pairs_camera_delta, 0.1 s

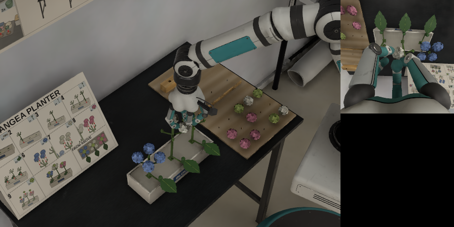R 48 22 1681, 0 65 76, -99 -8 7, 35, tips 0 -24 147, -11 4 125, 18 25 147, 12 -18 99, -29 -9 147. Base. Camera 1545, 0 -65 -76

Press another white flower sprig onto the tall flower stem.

position x=+14 y=-25 z=-6 rotation rx=+0.0 ry=+1.2 rz=+1.3 grip=-1 thumb thumb_x=+0 thumb_y=+0 thumb_z=+0 index index_x=-1 index_y=+0 index_z=-1 middle middle_x=+0 middle_y=+0 middle_z=+0 ring ring_x=-1 ring_y=+1 ring_z=+3 little little_x=+0 little_y=+0 little_z=+1 | base forward=+0 left=+0 turn_left=+0.0
